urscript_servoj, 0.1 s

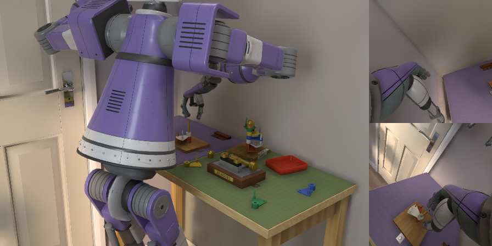R joints 89 21 -97 96 84 -43 -17, 399 94 936, 0 0 -100, 2 100 0, 36, tips 15 21 124, 24 72 126, 7 72 125, -10 40 66. L joints 35 79 6 114 76 -85 23, 423 400 1177, 0 0 -100, -100 0 0, 96, tips 15 12 123, 21 -106 124, 4 -106 125, -13 -107 122. Torso joints 506. Base. Camera -917 -731 1420, 79 52 -32, 55 -83 1
servoj([1.5522, 0.3716, -1.6901, 1.6712, 1.4612, -0.7548, -0.2990]) # right
rq_move(161) # right
set_thumb([0.015, 0.021, 0.124]) # right
set_index([0.024, 0.072, 0.126]) # right
set_middle([0.007, 0.072, 0.125]) # right
set_ring([-0.010, 0.040, 0.066]) # right
servoj([0.6127, 1.3721, 0.1075, 1.9957, 1.3178, -1.4776, 0.3972]) # left
rq_move(0) # left
set_thumb([0.015, 0.012, 0.123]) # left
set_index([0.021, -0.106, 0.124]) # left
set_middle([0.004, -0.106, 0.125]) # left
set_ring([-0.013, -0.107, 0.122]) # left
set_torso([0.506])
set_base([0.000, 0.000, 0.0000])

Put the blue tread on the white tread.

servoj([1.5638, 0.5550, -1.6915, 1.8236, 1.4813, -0.7525, -0.3233]) # right
set_index([0.024, 0.072, 0.125]) # right
set_middle([0.007, 0.073, 0.125]) # right
servoj([0.6095, 1.3709, 0.1066, 1.9960, 1.3157, -1.4769, 0.3972]) # left
set_base([0.000, 0.000, -0.0001])
